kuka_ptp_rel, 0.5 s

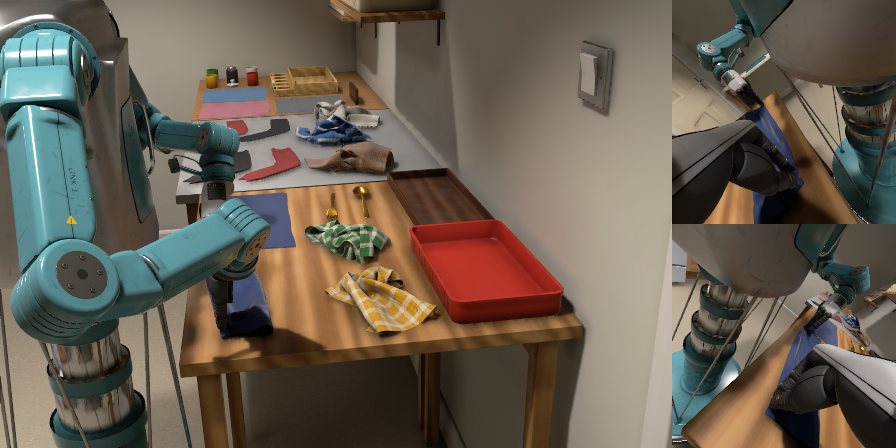R joints 5 52 -34 125 72 -67 -47, 244 -172 28, -11 0 -99, 0 100 0, 0, tips 14 41 126, 16 53 126, 6 45 63. L joints 14 44 -47 127 60 -67 -33, 239 102 29, -11 0 -99, -3 100 0, 0, tips 12 -39 125, 16 -52 126, 6 -45 63. Torso joints 343. Base. Camera 240 -1253 603, 17 92 -37, 98 -19 -3

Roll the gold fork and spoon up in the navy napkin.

R: PTP_REL {A1 0.67, A2 0.23, A3 0.24, A4 -0.99, A5 2.28, A6 -1.09, A7 -0.33}
R: GRIP(0.2)
R: SET_thumb({thumb_x 0.8, thumb_y 1.2, thumb_z -0.9})
R: SET_index({index_x 1.1, index_y -0.5, index_z -1.1})
L: PTP_REL {A1 1.13, A2 0.48, A3 0.34, A4 -1.39, A5 3.45, A6 -0.75, A7 -2.03}
L: GRIP(0.1)
